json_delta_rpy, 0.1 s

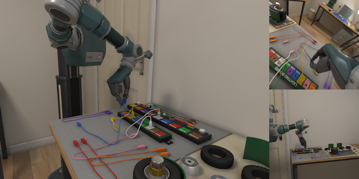R 439 -176 104, 17 -4 -98, -21 -98 0, 0, tips 15 37 124, 16 57 125, 7 45 63, -10 43 57, -22 42 51. Base. Camera 810 -708 293, -50 84 -21, 86 52 3

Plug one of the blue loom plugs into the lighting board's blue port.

{"arm": {"position": {"x": 9.1, "y": 5.2, "z": -1.4}, "rotation": {"roll": -0.9, "pitch": -3.8, "yaw": 0.4}}}
